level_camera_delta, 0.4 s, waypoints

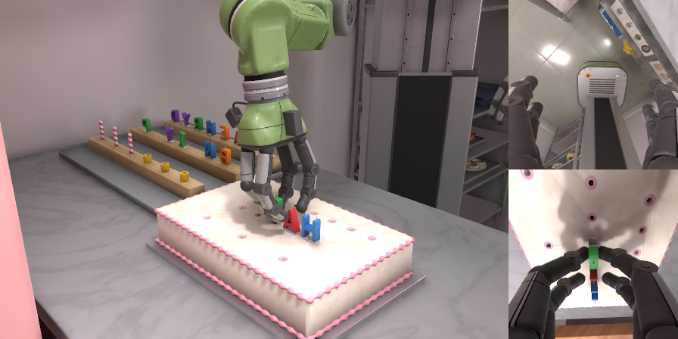R 35 313 668, 13 99 -11, 75 -3 66, 5, tips 18 -10 147, 18 11 147, -18 19 147, -18 -19 147. L 504 255 909, 0 100 0, -100 0 4, 126, tips 18 74 147, 18 -74 147, -18 -74 147, -18 74 147. Base. Camera 414, 0 36 93, 100 1 0

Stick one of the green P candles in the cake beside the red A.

R500507500500500500495t500508497i500489495m500500500r500500500 L500500500500500500500 B500500500
